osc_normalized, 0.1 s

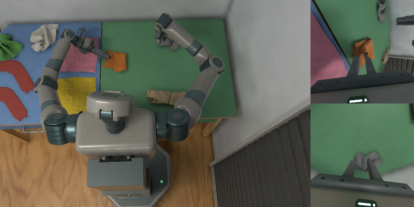R 688 -251 942, 17 -13 -98, 61 79 0, 40. L 648 132 851, -21 -78 -59, -16 -57 81, 20. Base. Camera -215 -135 2357, 34 -2 -94, -3 -100 1

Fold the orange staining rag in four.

[0.000, 0.000, 0.000, 0.000, 0.000, 0.000, 0.38, 0.013, 0.052, 0.023, 0.019, -0.010, 0.000, 0.61, 0.000, 0.000, 0.000]
